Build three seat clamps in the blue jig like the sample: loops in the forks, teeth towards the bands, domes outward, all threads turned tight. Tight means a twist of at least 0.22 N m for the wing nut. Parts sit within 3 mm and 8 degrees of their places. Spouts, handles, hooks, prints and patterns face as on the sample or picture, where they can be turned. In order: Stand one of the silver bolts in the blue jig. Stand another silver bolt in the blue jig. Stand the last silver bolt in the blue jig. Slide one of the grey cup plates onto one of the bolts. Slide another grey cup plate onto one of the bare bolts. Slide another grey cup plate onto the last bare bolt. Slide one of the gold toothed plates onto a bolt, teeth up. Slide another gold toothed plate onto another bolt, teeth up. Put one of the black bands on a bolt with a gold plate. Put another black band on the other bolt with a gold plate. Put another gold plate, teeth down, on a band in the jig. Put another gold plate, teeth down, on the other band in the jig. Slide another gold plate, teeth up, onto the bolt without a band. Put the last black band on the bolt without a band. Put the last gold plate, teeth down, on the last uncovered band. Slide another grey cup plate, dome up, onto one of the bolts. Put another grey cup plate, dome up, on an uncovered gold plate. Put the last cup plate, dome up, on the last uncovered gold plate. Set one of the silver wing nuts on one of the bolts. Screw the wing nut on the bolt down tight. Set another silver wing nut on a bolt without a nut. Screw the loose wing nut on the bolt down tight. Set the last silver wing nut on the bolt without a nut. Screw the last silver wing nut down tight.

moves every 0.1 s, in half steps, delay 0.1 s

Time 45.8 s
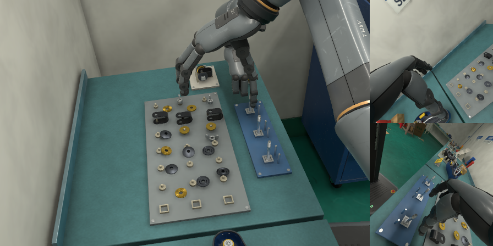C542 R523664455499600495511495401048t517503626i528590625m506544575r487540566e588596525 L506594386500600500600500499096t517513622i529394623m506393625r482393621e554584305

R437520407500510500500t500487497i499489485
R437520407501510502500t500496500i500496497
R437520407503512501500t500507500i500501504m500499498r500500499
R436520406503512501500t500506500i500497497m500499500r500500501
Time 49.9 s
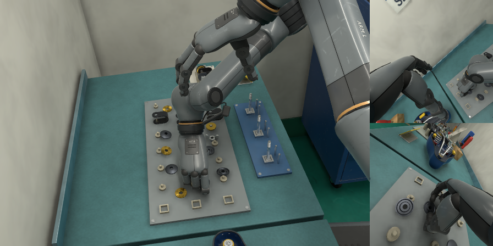C542 R492685400499600499497499400015t517524608i526567609m506544569r487540561e557614478 L506594386500600500600500499096t517513622i529394623m506393625r482393621e554584305

R509466504m500500497r500501499e500490526
R525458510e509490544
R549458521
R571460531m500501499r500501499
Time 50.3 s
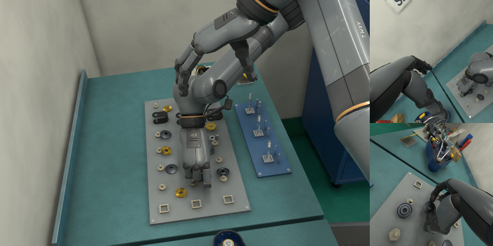C542 R495678401499600499497499400015t517524608i526567609m506544566r487541559e559612487 L505594386500600500600500499096t517513622i529394623m506393625r482393621e555584305

R586464536
R589464536
R586464536
R582466533
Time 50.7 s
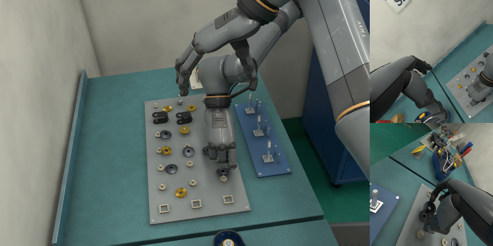C542 R513670409499600498497498400015t517524608i526567609m506545565r487542558e571612503 L505594386500600500600500498096t517513622i529394623m506393625r482393621e554584305

R569474527
R550480520
R529488512
R510496505
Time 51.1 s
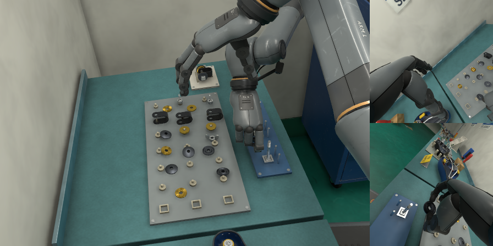C542 R526665414499600498497498400015t517524608i526567609m506545565r487542558e577610510 L506594386500600500600500498096t517513622i529394623m506393625r482393621e554584305

hold
hold
hold
R521504503501500506500
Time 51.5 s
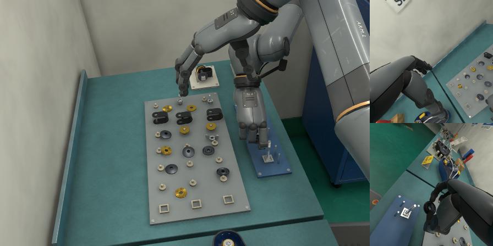C542 R527664414499600498497498400015t517524608i526567609m506545565r487542558e578610511 L505594386500600500600500499096t517513622i529394623m506393625r482393621e554584305

R539508506504500514500
R545510507504500518500
R538512504503500517500
R522510501
